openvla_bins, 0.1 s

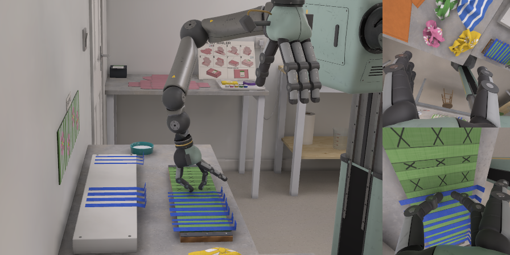R 13 198 1787, 23 93 29, 97 -25 3, 15, tips 0 -16 144, 23 96 135, 0 17 147, -23 101 130. L 167 -77 989, -3 96 27, -40 -26 88, 126, tips 0 76 145, 23 -74 147, 0 -74 147, -23 -74 147. Base. Camera 720, 3 -96 -27

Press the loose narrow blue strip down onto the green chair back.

113 125 125 128 127 131 38 128 128 128 128 128 128 128 128 128 128 128 128 128 128 128 128 128 128 255 128 128 128 128 128 128 128 128 128 128 128 128 128 128 128
